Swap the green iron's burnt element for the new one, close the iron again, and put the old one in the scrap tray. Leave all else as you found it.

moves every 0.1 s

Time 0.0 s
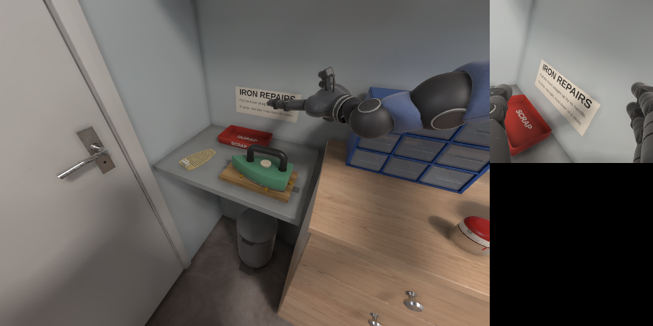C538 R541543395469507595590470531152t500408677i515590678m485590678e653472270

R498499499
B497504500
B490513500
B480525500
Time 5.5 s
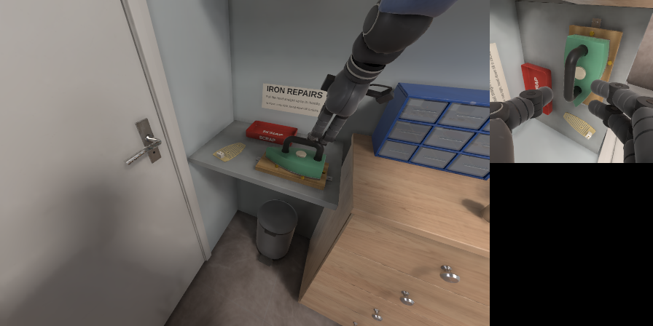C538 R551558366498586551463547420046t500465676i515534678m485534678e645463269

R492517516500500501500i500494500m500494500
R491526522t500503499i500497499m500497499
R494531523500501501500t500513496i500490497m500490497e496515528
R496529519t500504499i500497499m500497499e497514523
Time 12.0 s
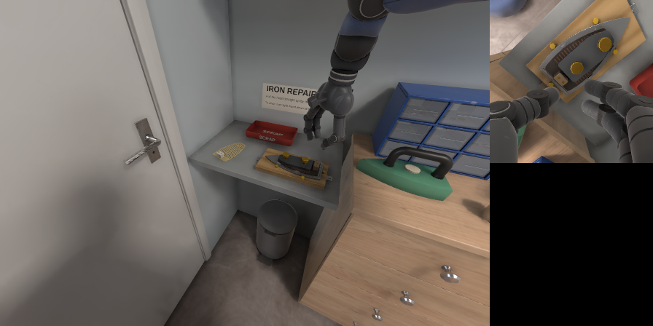C538 R557576376501599511470490595030t500473677i515526678m485526678e638472291

R478531511486522503500e472512541
R488530506492512501500
R496521501497505500500
R499508499500502500500
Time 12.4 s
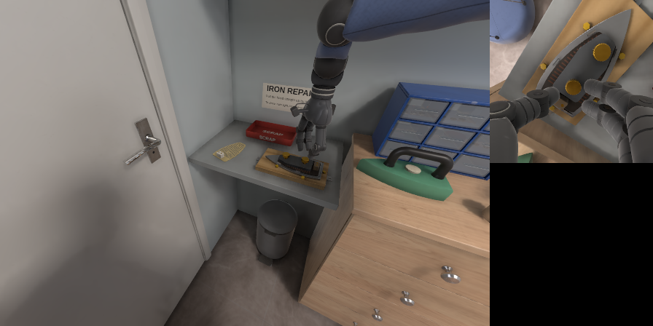C538 R552587378500600499487501599030t500473677i515526678m485526678e630476304

hold
hold
R498499500
hold
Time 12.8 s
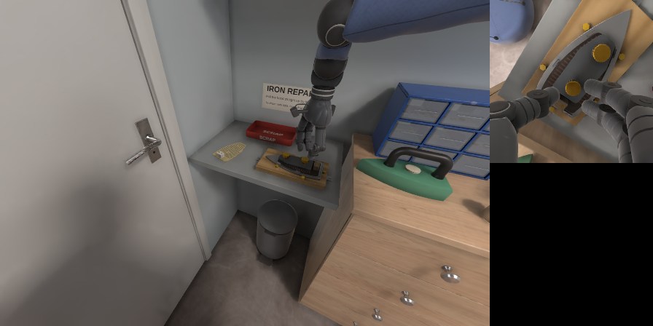C538 R552587378500600500487500599030t500473677i515526678m485526678e630477304

R499500500
R499508500
R500517500t500504500i500495500m500496500
R500520500t500511500i500489500m500489500
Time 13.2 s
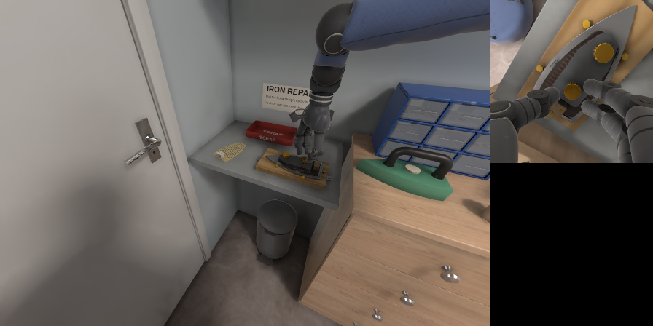C538 R553592378500600500487500599027t500475677i515524678m485524678e631479306

R499517499t500509497i500493498m500493498e503509506
R499509498t500502500i500497500m500498500
Rt500504499i500497499m500497499
Rt500518494i500486496m500486496
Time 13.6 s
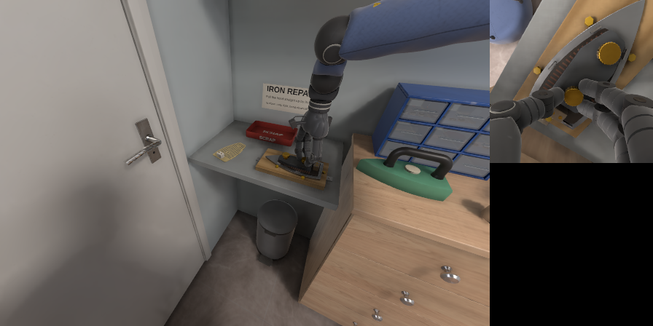C538 R553596378500600500487500599016t500480676i515518678m485519678e631481307

Rt500530485i500476490m500475490
R499499500500497500500t500535481i500472487m500472487
R499499500500480500500
R500499500500462500500i500474488e496493497
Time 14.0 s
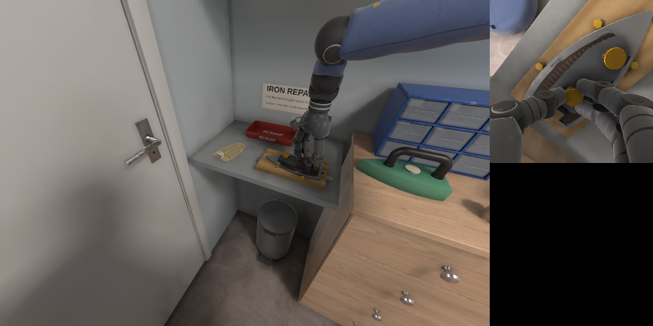C538 R553596378500600500467500594011t500482676i515516677m485516677e631481307

R500499501500454500500t500533482i500475488m500474488
R500499501500452500500e493490496
R500499501500450500500
R499499502500450500500e492489497
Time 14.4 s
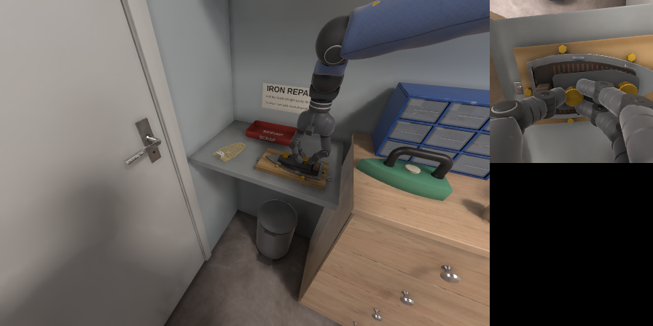C538 R553596379500600500417500556011t500482676i515516677m485516677e628476305

R499499502500451500500t500532483i500476489m500475489
R499499502500451500500e490489497
R499499502500451500500
R498499502500450500500e489489497
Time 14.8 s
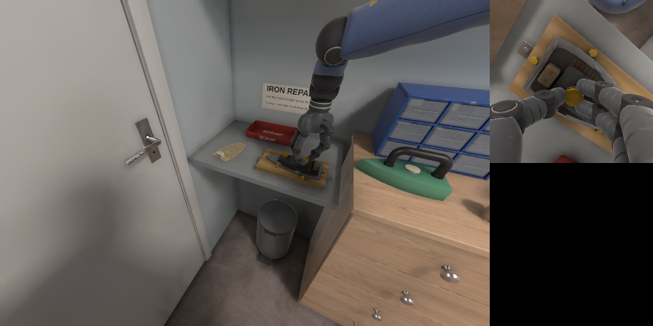C538 R553596379500600500403500477011t500482676i515516677m485516677e624471303

R498499502500450500500
R497499502501451500500e488489497
R497499502501451500500
R497499501500450500500e487488497
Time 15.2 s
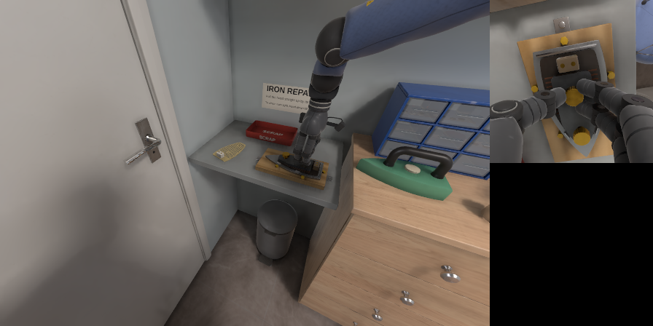C538 R553596380500600500437500423011t500482676i515516677m485516677e619465301

R497499501500450500500
R496499501500451500500e486488497
R496499500500451500500t500530484e486488496
R496499500501451500500m500475489e486488496
